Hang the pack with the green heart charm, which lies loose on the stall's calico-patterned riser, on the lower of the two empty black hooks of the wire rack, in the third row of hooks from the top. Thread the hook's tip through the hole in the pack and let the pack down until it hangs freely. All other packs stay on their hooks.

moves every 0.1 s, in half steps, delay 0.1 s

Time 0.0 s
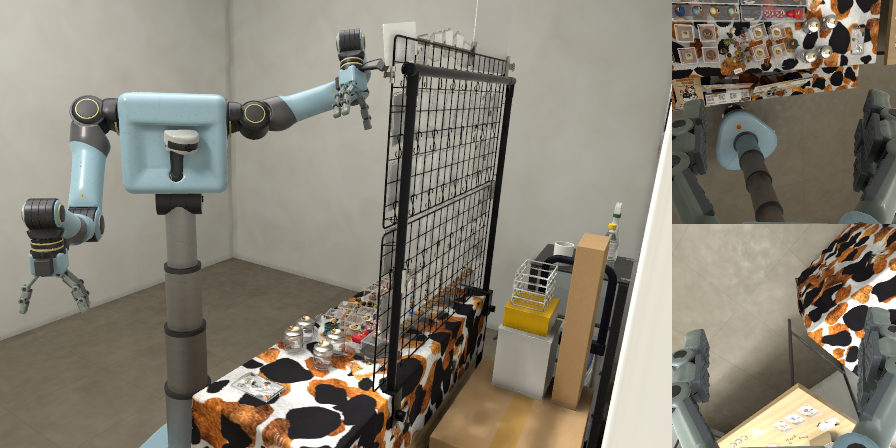C514 R346621519500600501598500522104e329589591 L516512591508590457442470424104e514491689

hold
R500502500 L499502502
R500510500e500510500 L499508502e500510500
R500520500e500522500 L500518500e497516501
R500530500e500532500 L500528500e497526501
R500536500e500538500 L500538500e500538500
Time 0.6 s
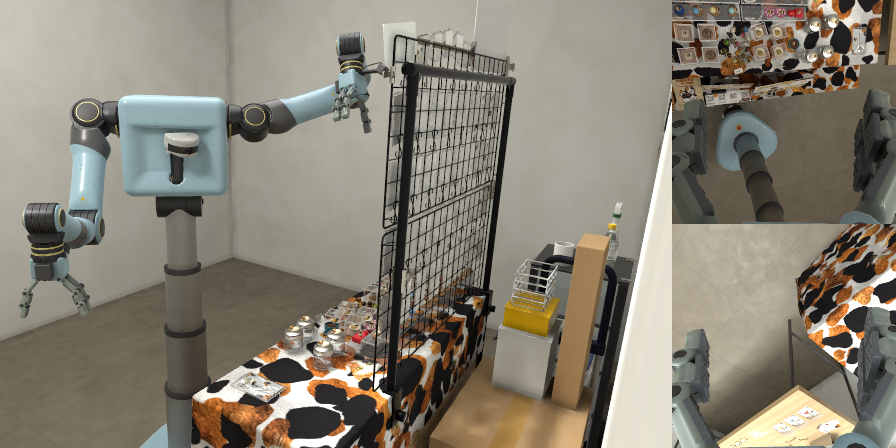C514 R346624519500600501598500522104e329591591 L516515591508590457442470424104e514494689

R500544500e499544502 L499546502e503552497
R500552500e498546504 L499552502e510568493
R499550502e498546504 L500550500e510564493
R499546502e499544502 L500546500e507556494
R500540500e500542500 L499540502e500540500
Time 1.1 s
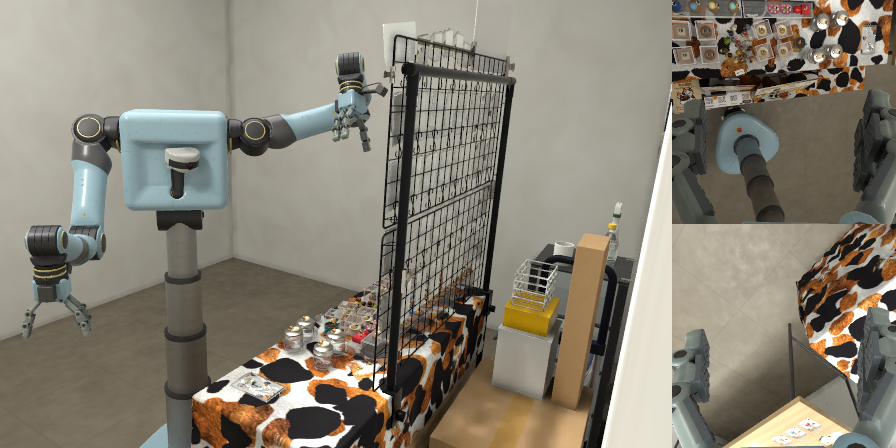C514 R346637519500600501598500522104e329603591 L516529591508590457442470424104e516509687

R500542500e500544500 L497542501e501544498
R500540500e500544500 L499540502e500540500
R500542500e499544502 L500540500e500542500
R500542500e499542502 L500542500e502546496
R499542502e499542502 L499542502e502546496
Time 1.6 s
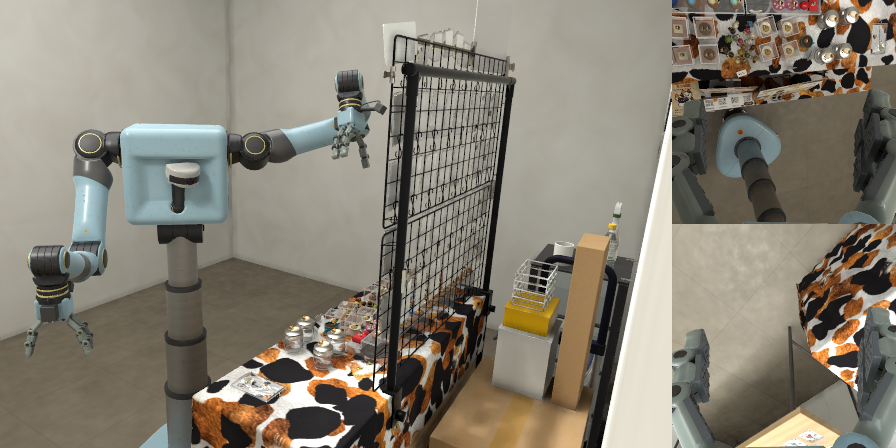C514 R346649519500600501598500522104e329615591 L516540591508590457442470424104e516521687

R499542502e500544500 L499542502e501544498
R499544502e500544500 L499542502e501546498
R500542500e500542500 L499540502e500538500
R500542500e500542500 L500540500e500538500
R499544502e500542500 L500540500e501542498
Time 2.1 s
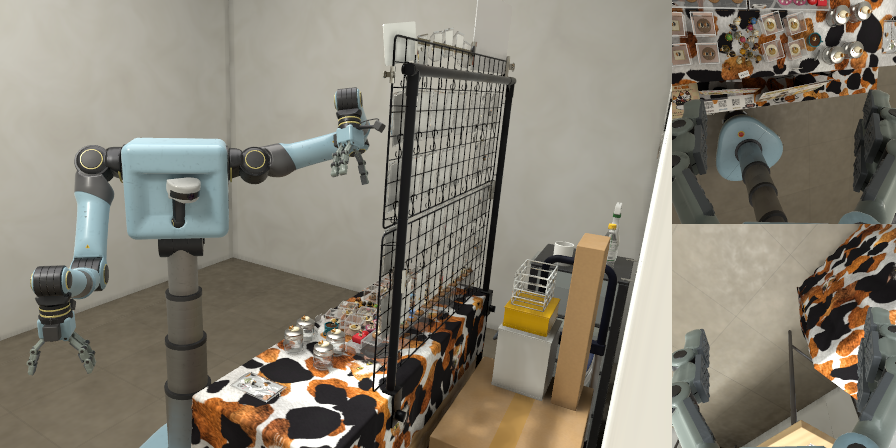C514 R346660519500600501598500522104e329626592 L516552591508590458442470424104e517533687

R499548502502500501500e499544502 L499542502e505554494
R499546502e500544500 L499540502e502548496
R499546502e500544500 L500542500e502550495
R499546502e499544502 L500542500e505552494
R499546502e500542500 L497540501e502548495
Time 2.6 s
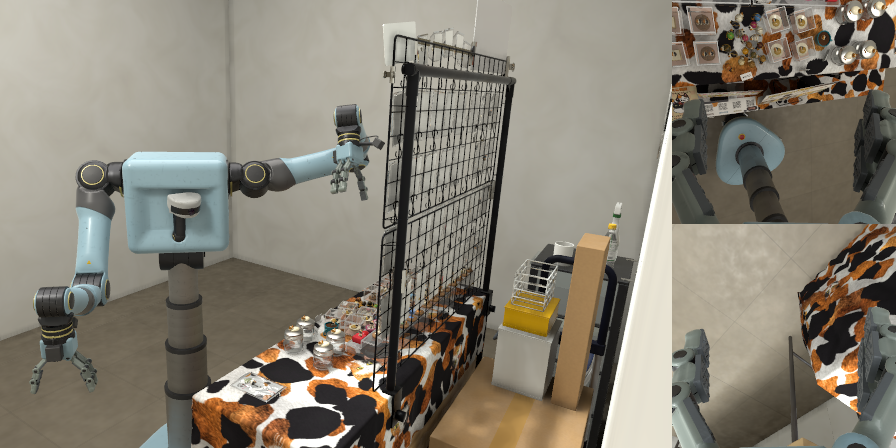C514 R345673519500600502598500522104e329638592 L516563591508590457442470424104e517547686

R499544502502500501500e500542500 L499538502e502544496
R498538504e499542497 L499534502e497530503
R499530502e500540496 L500526500e489508510
R500518500e499524497 L499514502e492504507
Le499506502
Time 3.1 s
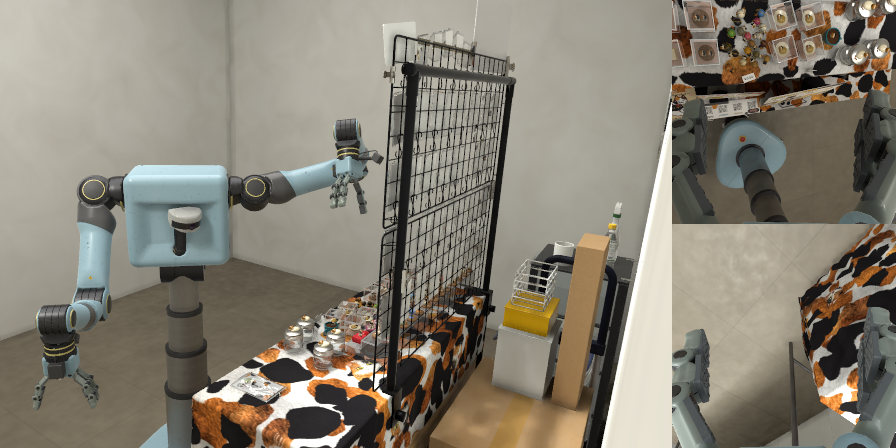C514 R345684520499600503598500522104e329650591 L516572591509590458442470424104e517556686

hold
L500502500
R499502502
hold
L498500499
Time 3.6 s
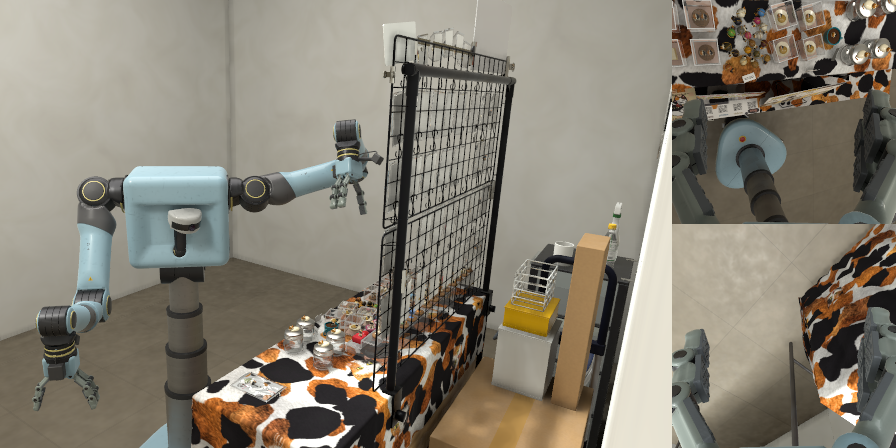C514 R345684520499600503598500522104e329651591 L516572591508590457442470424104e517557686

L492506488496496505500
L485512476491490511500
L479518464486484518500
L474520455481480522500
L472520450480478524500
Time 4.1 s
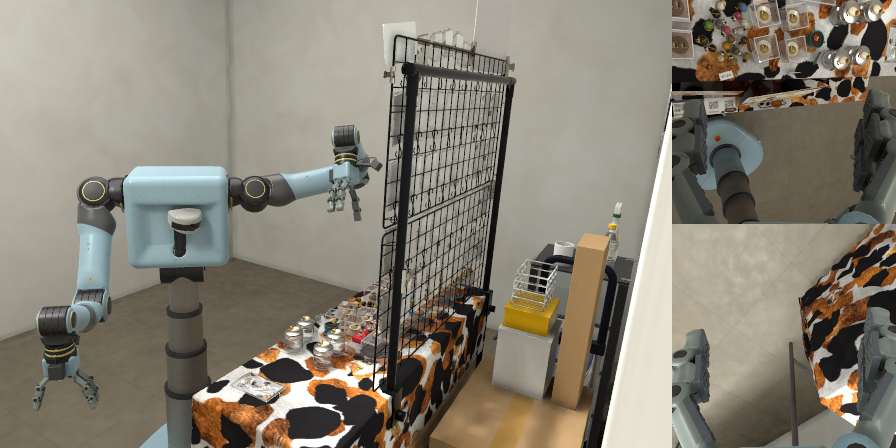C514 R345684520499600503598500522104e329651591 L513575586505588452450461423104e518561683

L472520450481476522500e513570456
L471516452484476521500e511588441
L469516451483476523500e506582437
L472516450485476524500e500568445
L473516453485476524500e496562446
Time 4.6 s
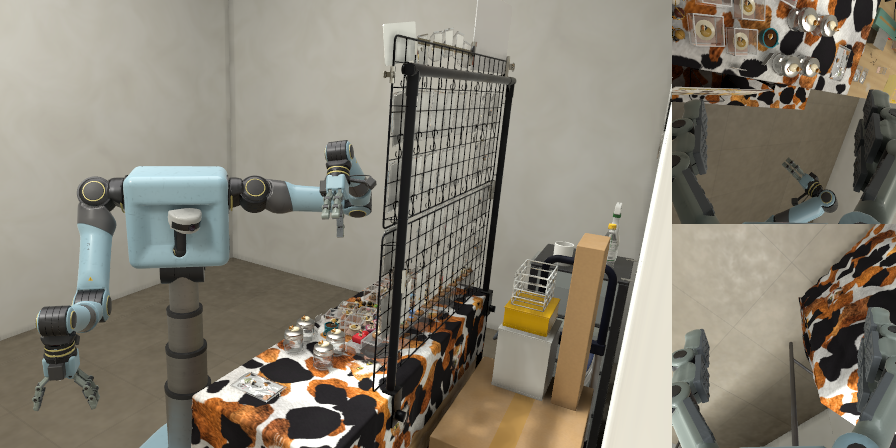C514 R345684520499600503598500522104e329651591 L504581571499578437482438423104e522582669

L473514453486474522500e490566443
L473516453486474522500e485566441
L473514453487476525500
L472514455487476525472
L473512453488474523500
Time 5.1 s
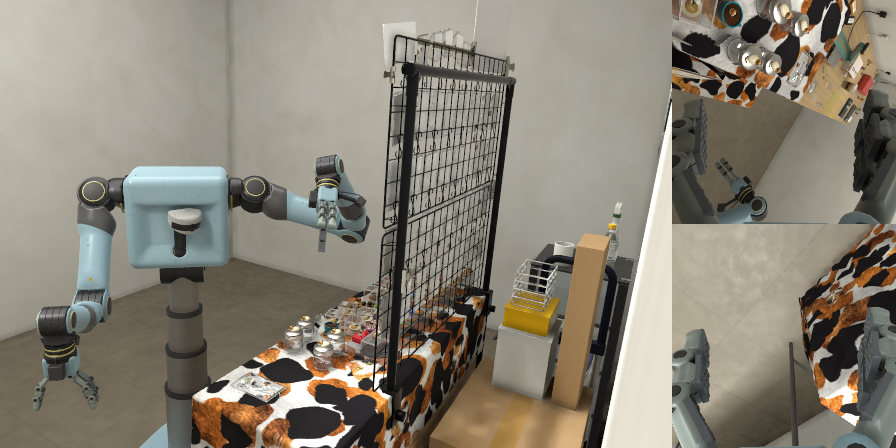C514 R345684520499600503598500522104e329651591 L497585558498569428515429432104e519600654

L473512453489474524500
L473512453491474525500
L472510455491474525500
L472508455493474525500
L474506455495474526500
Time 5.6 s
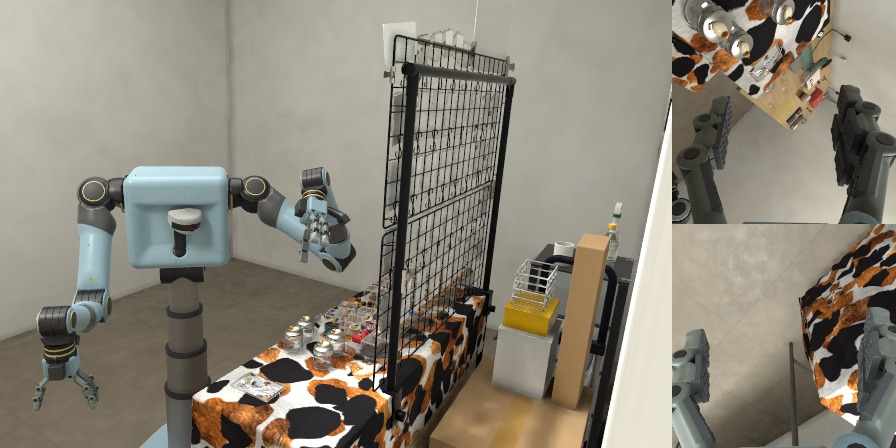C514 R345684520499600503598500522104e329651591 L490588545502562422547430446076e507618633

L475506454496474524500
L475506454497474525500
L472506455500472524500
L474506455500472524500
L474508455501472522500
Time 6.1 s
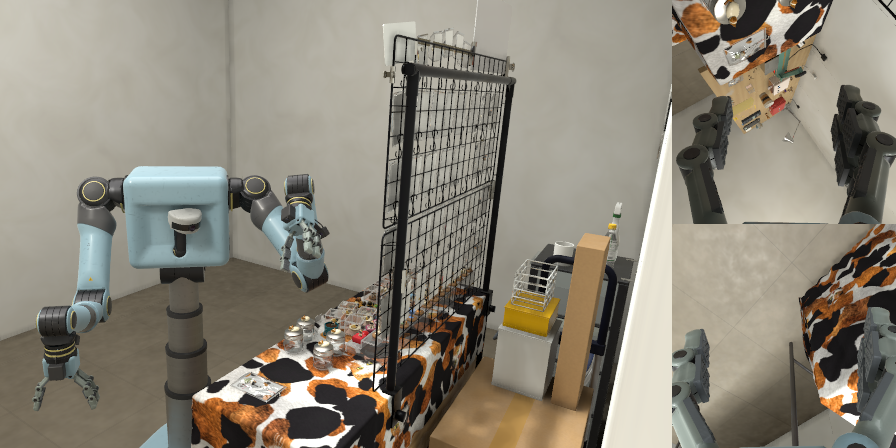C514 R345684520499600503598500522104e329651591 L483590533507562422574444463076e486627612

L476508456501472522500
L474510455503470523500
L477510454504470521500
L477512454504470520500
L477514454504468520500
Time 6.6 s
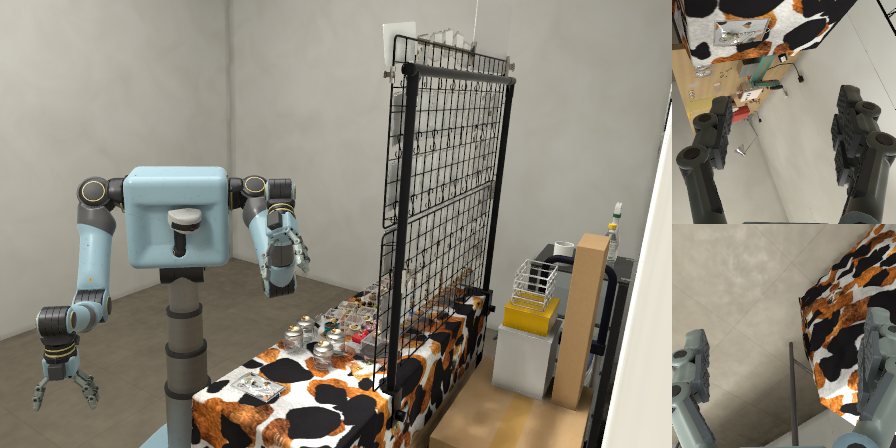C514 R345684520499600503598500522104e329651591 L476594520514566426592463484076e464627598

L476516456504468520500
L476516456503468517500
L478518455504466515500
L478522455506466516500
L478526457505466513500
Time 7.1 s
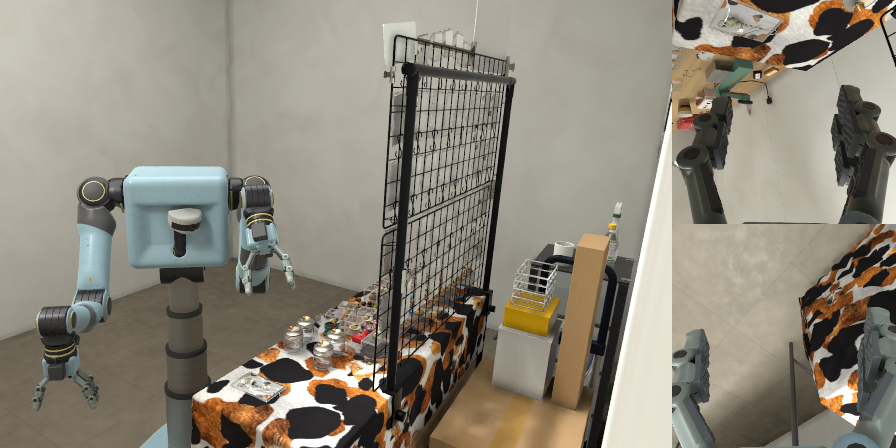C514 R345684520499600503598500522104e329651591 L469598508524573436597479513076e447622590

L479528460505466513500
L478534462504466515500
L480540462502466514500
L480548467502466514500
L481554469502466514500
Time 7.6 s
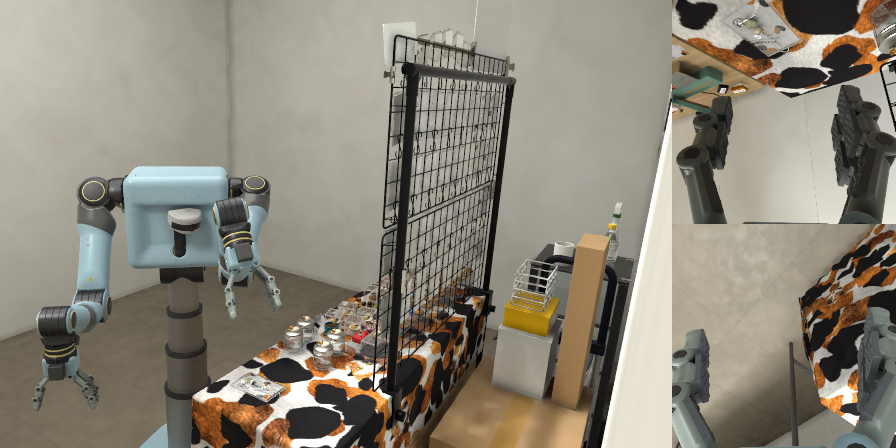C514 R345684520499600503598500522104e329651591 L463608497533579449590490543076e437616585

L485562476501466513500
L487566481501468513500
L491560487501474513500
L493546490500480509500
L497526497500488504500
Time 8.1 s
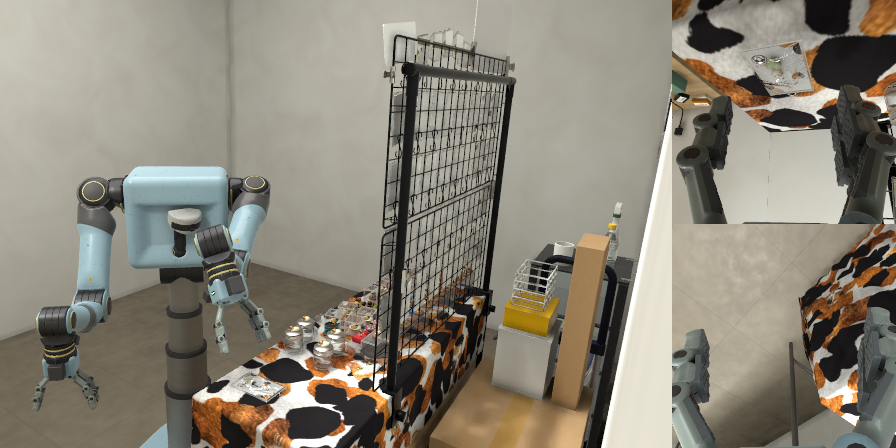C514 R345684520499600503598500522104e329651591 L459624491536584461575499567076e433613584

hold
hold
hold
hold
L507506490500500496500
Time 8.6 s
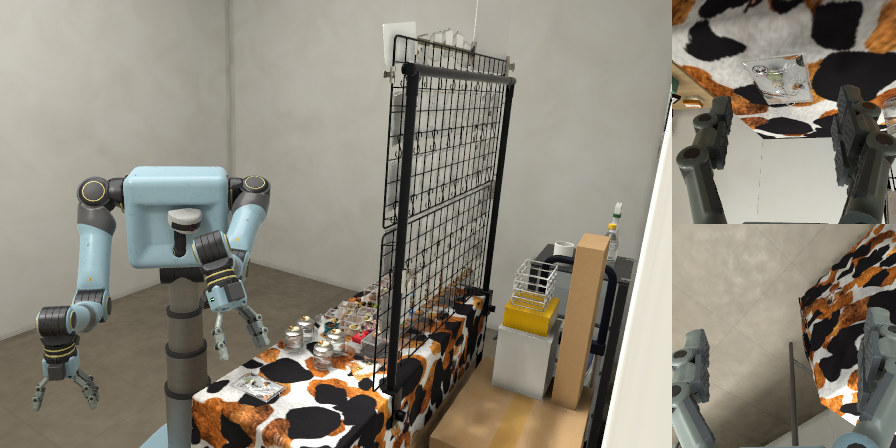C514 R345684520499600503598500522104e329651591 L459626491537585462572500569076e433613584

L516514479499498487500
L526524468496494479500
L531530461494492473500
L528528467496494479500
L522526475498498486500
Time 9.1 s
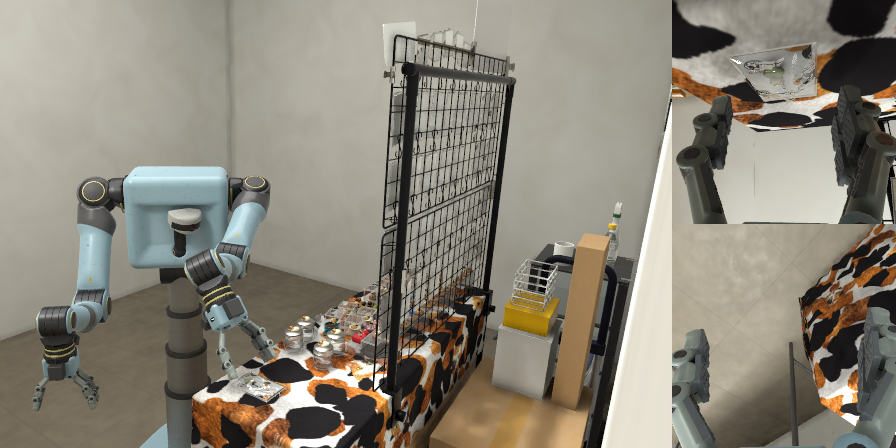C514 R345684520499600503598500522104e329651591 L464631484550578462569491572076e433609583

L518524484497500492500
L513524491
L506516496
L503512499
hold
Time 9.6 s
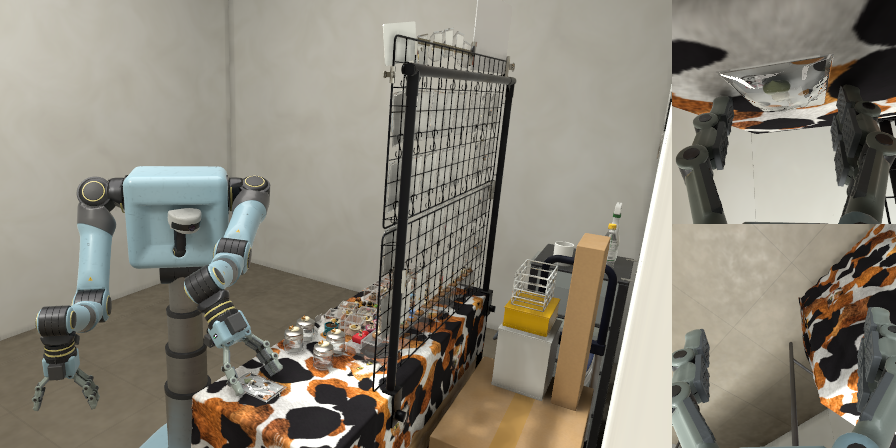C514 R345684520499600503598500522104e329651591 L468637480556574461567487573076e435605581

L504512502
L504512502503498499481
hold
hold
hold
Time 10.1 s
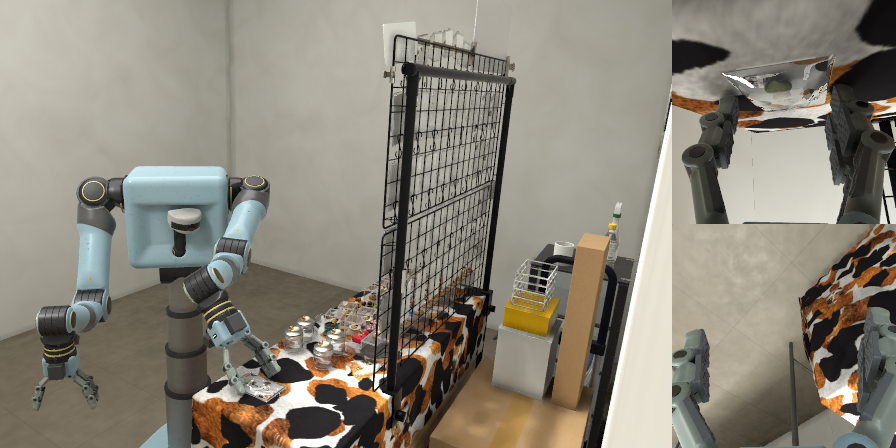C514 R345684520499600503598500522104e329651591 L468637480556573462567487573063e435605581

hold
L502514496
L496514500502500505500
L486516507505500509500
L470516517508500512500
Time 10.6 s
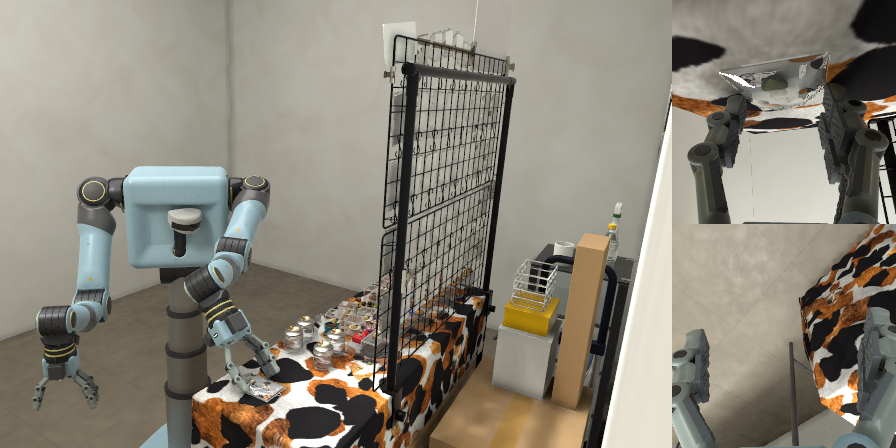C514 R345684520499600503598500522104e329651591 L468636480556574462567487573058e435604581

L456518530512500516500
R500500500 L447518535517498521500
L445520535519498522500
L450520533518500519500
L459520528515500515500
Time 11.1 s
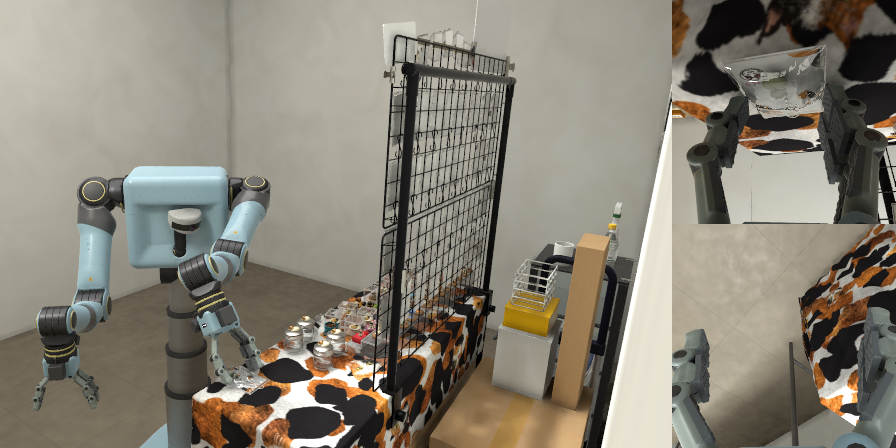C514 R345684520499600503598500522104e329651591 L457636487544585470567492574057e432606582

L473518521511500509500
L484518511508500506500
hold
hold
L500500500500500500500
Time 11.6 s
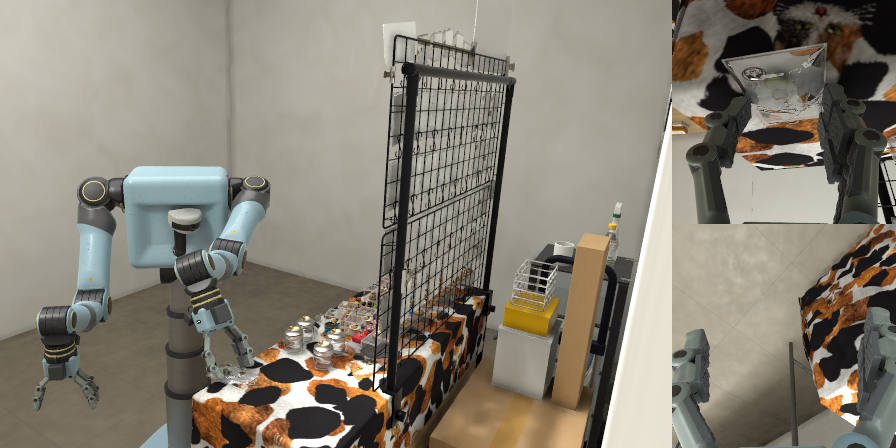C514 R346684520499600503598500522104e329651591 L453637490539588474567492574056e431606582

hold
hold
hold
R499498502 L499502502
L500498500500500500500
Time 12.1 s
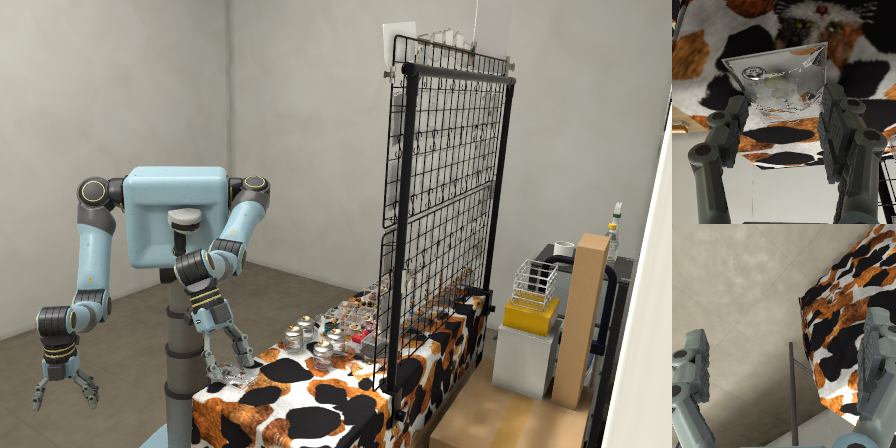C514 R345684520499600503598500522104e329651591 L453637489539588474567492574057e431606582

R500500500
hold
hold
L499500502500500500519
hold
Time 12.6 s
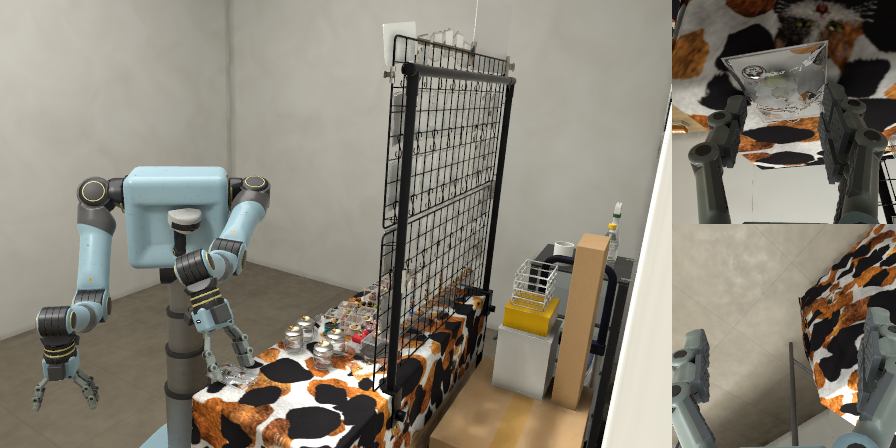C514 R345684519499600503598500522104e329651591 L453636489540588474567492574057e431605582

hold
hold
hold
L492504507502500501500
L485508513503500503500
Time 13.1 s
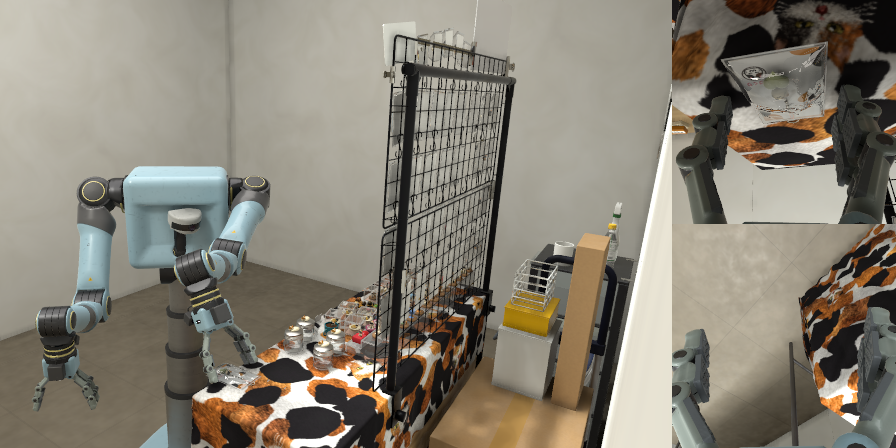C514 R345684519499600503598500522104e329651591 L453637490539588474567491574076e431605582

L479504517503492508500
L475500517501484513500
L472500518499480517500
L474504519501478518500
L480508515501482513500
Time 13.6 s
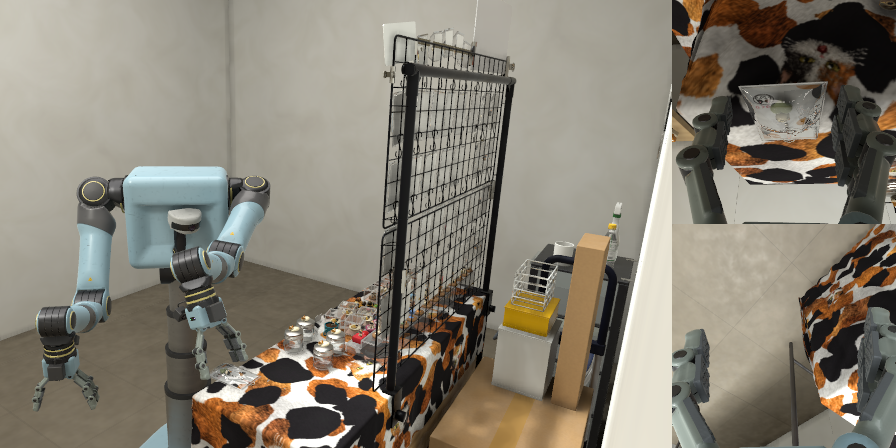C514 R345684520499600503598500522104e329651591 L446638494533592479559498581076e429607582

L487514509500490509500
L493514506500496504500
L498512504
hold
L499502502
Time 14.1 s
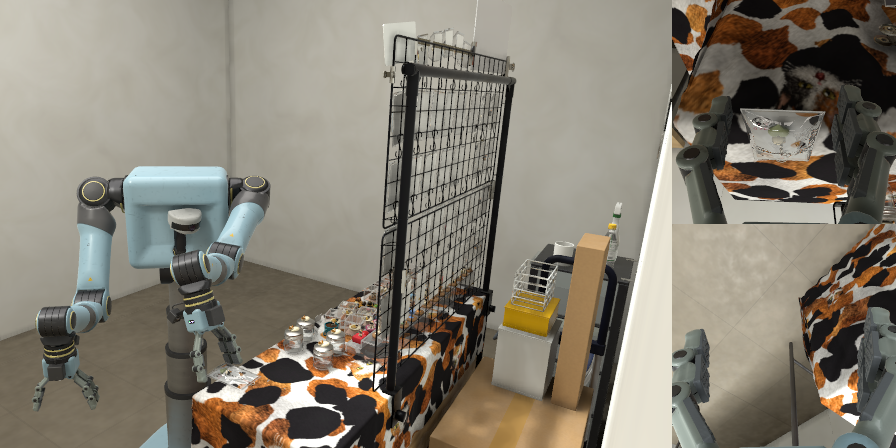C514 R345684519499600503598500522104e329651591 L444641496529594482553500585076e428609583

L500500500500500500480
hold
L500498500
L499498502
hold
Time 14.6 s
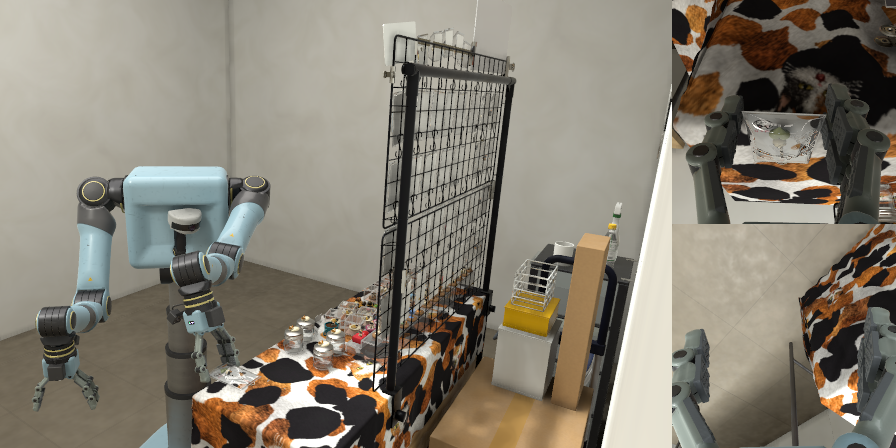C514 R345684519499600503598500522104e329651591 L444641496529594482553500585060e428609583

hold
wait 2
L500486500
L503470499
L509448500499500497500
L516432498496500494500
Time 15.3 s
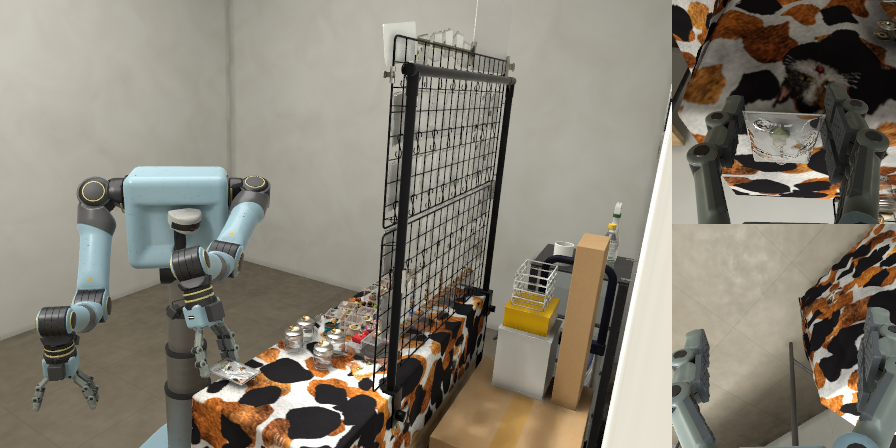C514 R345684519499600503598500522104e329651591 L444637496529594482553500585060e428607582

L526416496493500490500
L537408497492500488500
L550412505489500484500
L561420514488500482500
L572432526487500479500
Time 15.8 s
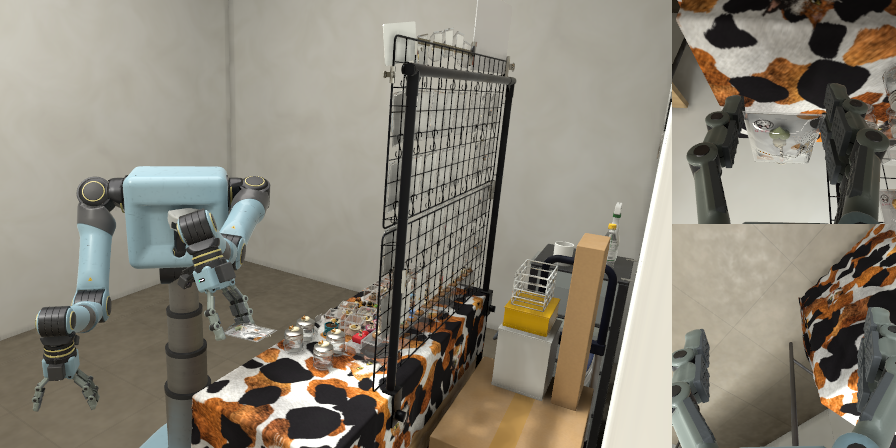C514 R345684519499600503598500522104e329651591 L452617495537590475553501585060e431601580

L580440536486500476500
L589446542485498476500
L590446545485498476500
L590446545488500477500
L588446544490500483500
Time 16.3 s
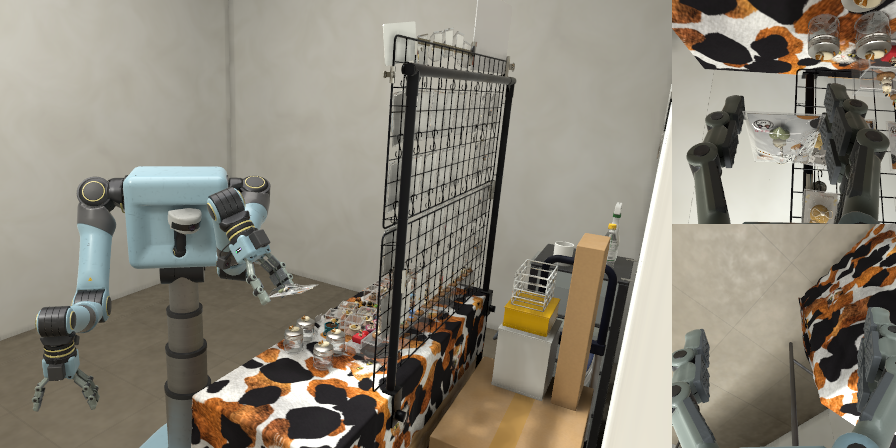C514 R345684520499600503598500522104e329651591 L476598505555575463554502584060e436610583

L590446545492500488500
L587448546497500492500
L587448546
L585448545
L582448541498500499500
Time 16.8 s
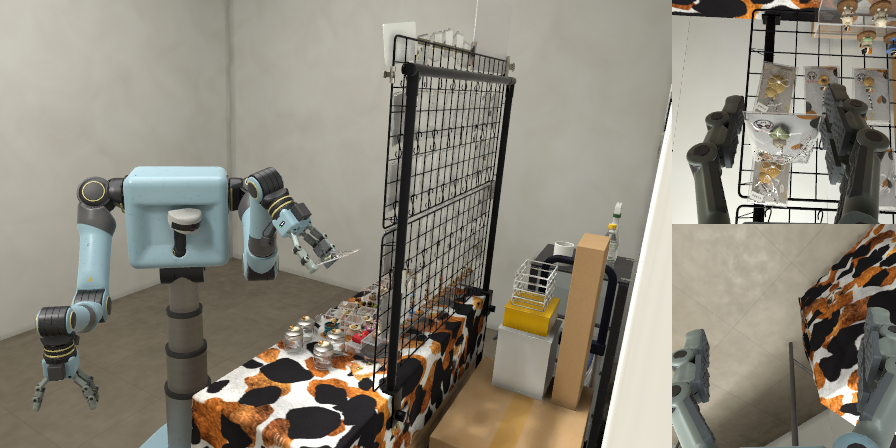C514 R345684519499600503598500522104e329651591 L500584517561569460555501584060e453611585

L575446534
L562446517
L547446499
L530456492
L519468491
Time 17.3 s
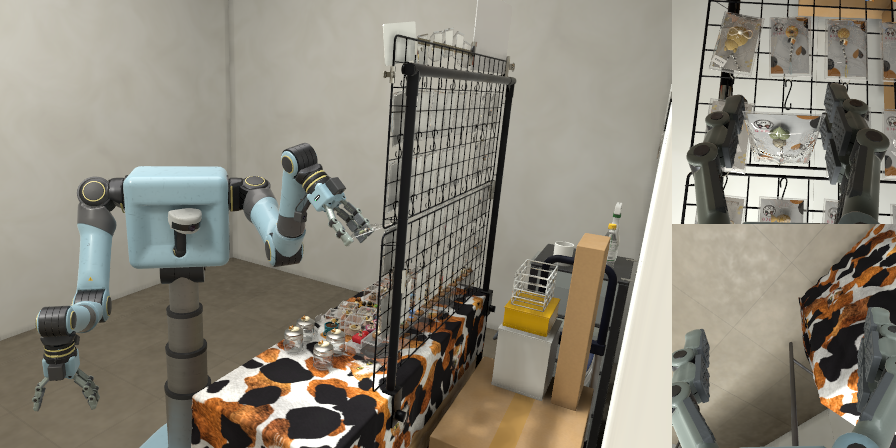C514 R345684520499600503598500522104e329651591 L517570522560569459555501584060e469599586

L509482495
hold
hold
hold
L503494499
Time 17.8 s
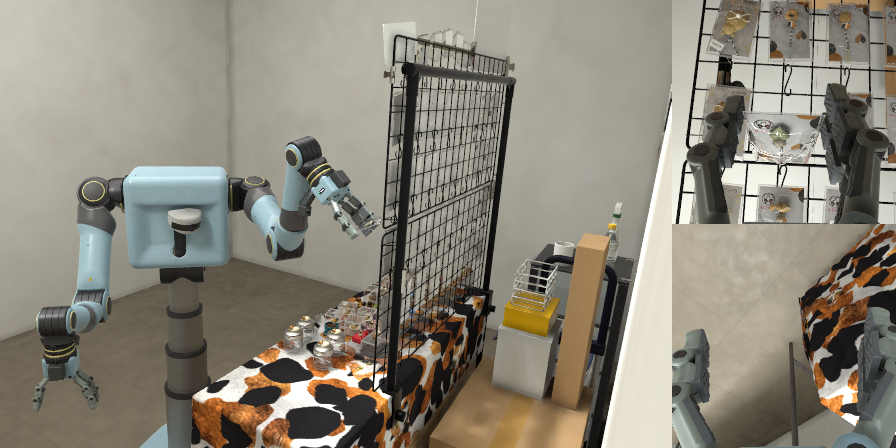C514 R345684520499600503598500522104e329651591 L519567521561568459555502584060e471595586

L506486496
L510478493
L512476492
L512480492
L514486493
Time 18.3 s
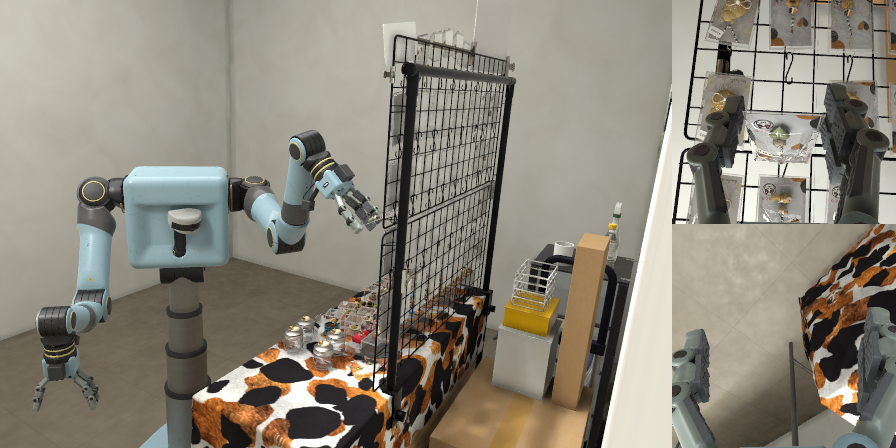C514 R345684519499600503598500522104e329651591 L522563519561568459555501584060e471590585

L514494493
L512498492
L507502494
L503504499
L499506502
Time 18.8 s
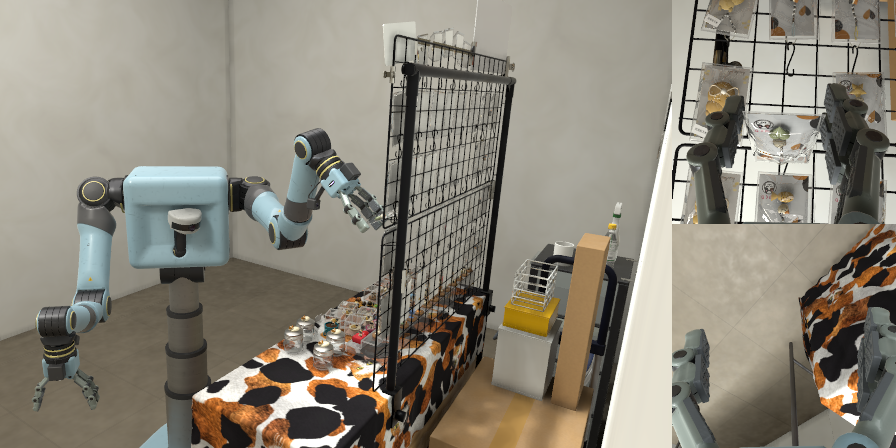C514 R345684520499600503598500522104e329651591 L524562517561568459555502584060e472587585

L498506504
L497506503
L497506503
L497506501
hold
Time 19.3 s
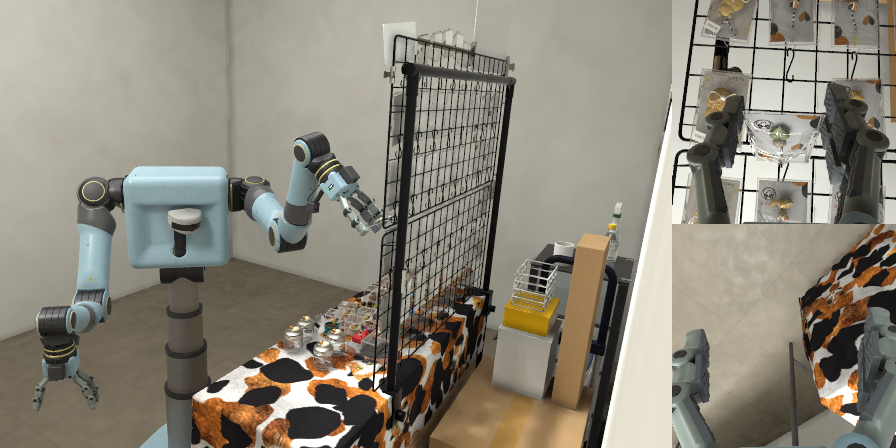C514 R345684520499600503598500522104e329651591 L524564517561568459555502584060e472589585

hold
L499500502
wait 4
L501498503
hold
hold
L499498502
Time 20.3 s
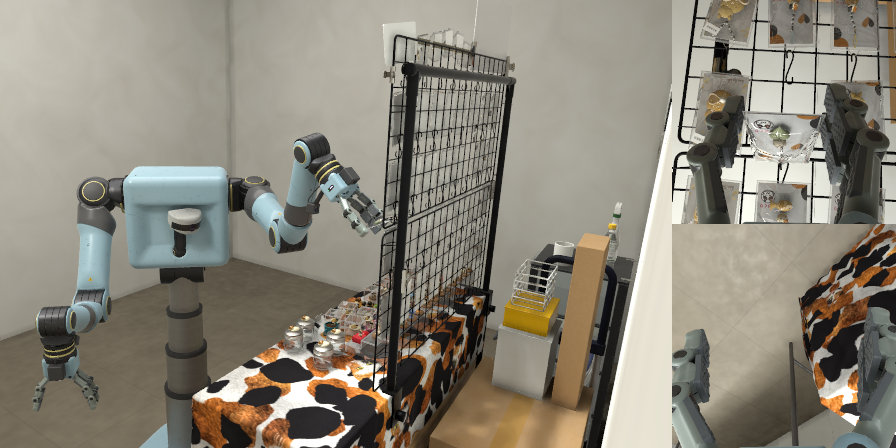C514 R345684520499600503598500522104e329651591 L524565517561568459555502584060e472589586

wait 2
L503504499496500494500
L506510496492502488500
L510518493487502479500
L513522495485500476500
L514524493482498472500
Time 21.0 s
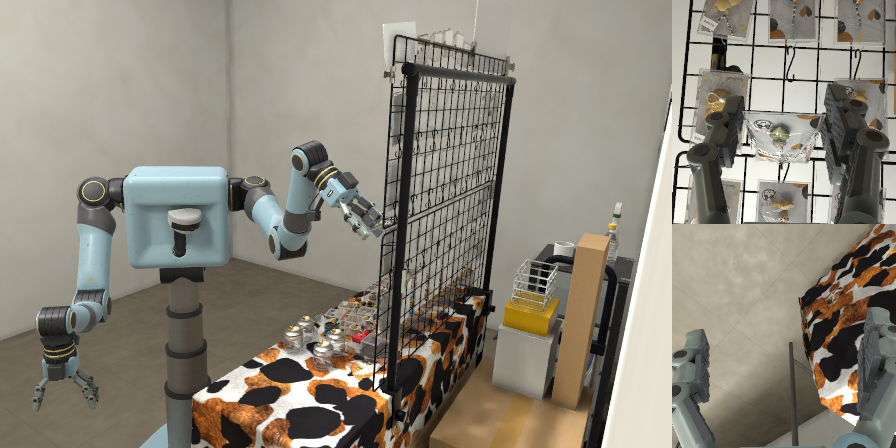C514 R345684520499600503598500522104e329651591 L525567516566560455556501583060e472596587

L517522492482500472500
L517520490482500472500
L519518491482500472500
L517516490482500472500
L518516488482500472500
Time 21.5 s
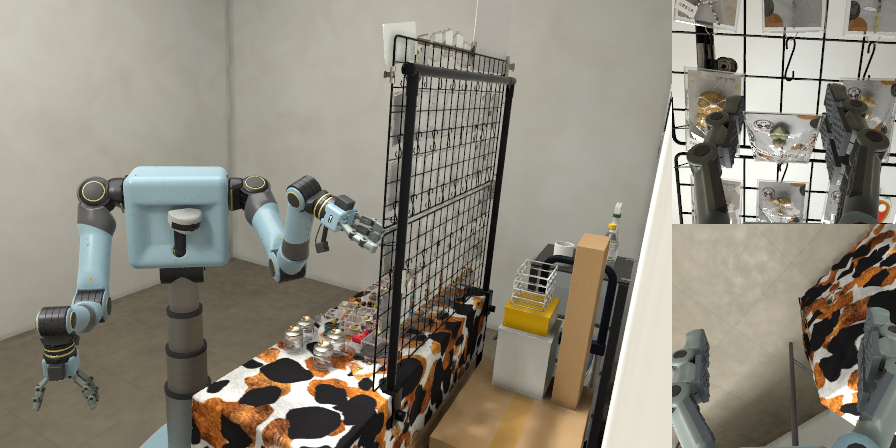C514 R345684520499600503598500522104e329651591 L530573514578534447556501583060e471615593

L520514489482500472500
L522512490482500472500
L523510488482500472500
L521508487482500472500
L517506490486500476500
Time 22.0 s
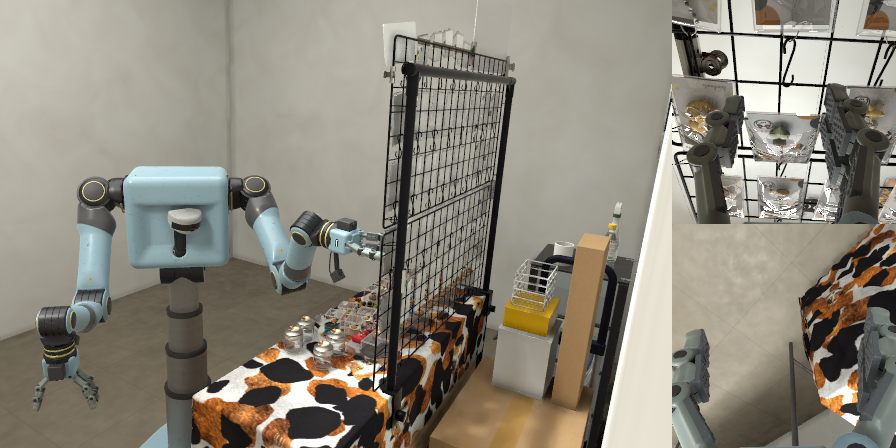C514 R345684520499600503598500522104e329651591 L536577511583503444556500583060e472626601

L512504492489500484500
L506502496494500493500
L500500500499500497500
hold
L499500502
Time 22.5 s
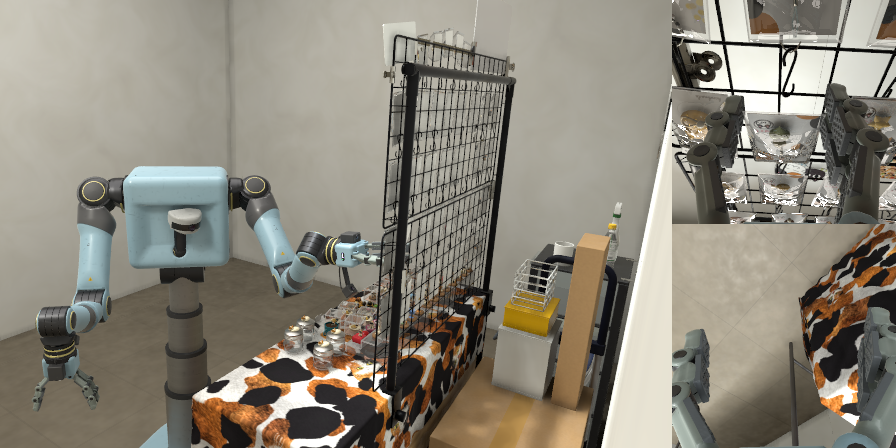C514 R345684519499600503598500522104e329651591 L539578509583488445555499583060e472629603

hold
hold
L500500500500500500511
hold
hold
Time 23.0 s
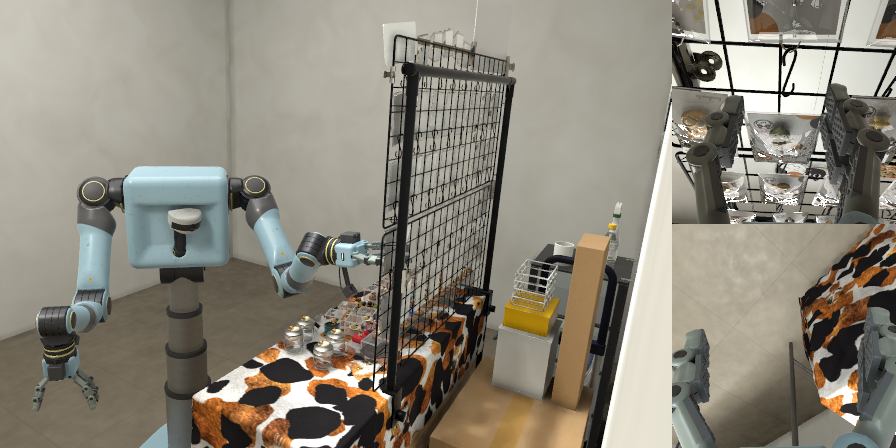C514 R345684520499600503598500522104e329651591 L539578509582488445556499583064e472629604

L499498502
hold
hold
L496498505
L487498509
L475498517501500503500
